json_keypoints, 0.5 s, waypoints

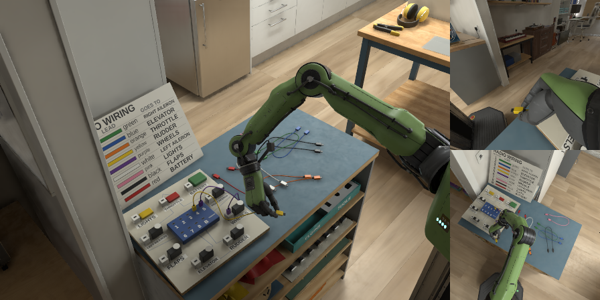R 389 -351 964, -49 32 -81, 63 77 -7, 2, tips 14 34 125, 16 58 126, 7 44 67, -10 41 60. Base. Camera 801 379 1941, -26 -71 -66, -93 37 -4
{"arm": {"points": [447.3, -390.3, 1061.4, 382.2, -359.9, 964.7, 395.9, -343.1, 963.2], "thumb": [14.5, 34.1, 124.8], "index": [15.7, 57.8, 126.1], "middle": [6.5, 43.8, 67.1], "ring": [-10.1, 41.1, 59.7]}, "base": [0.0, 0.0, 0.000]}

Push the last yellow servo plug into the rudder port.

{"arm": {"points": [452.8, -396.6, 1117.1, 383.0, -359.5, 1026.2, 395.0, -343.5, 1025.7], "thumb": [15.5, 45.1, 121.8], "index": [17.7, 47.3, 122.6], "middle": [6.5, 44.3, 63.6], "ring": [-10.1, 42.7, 57.1]}}
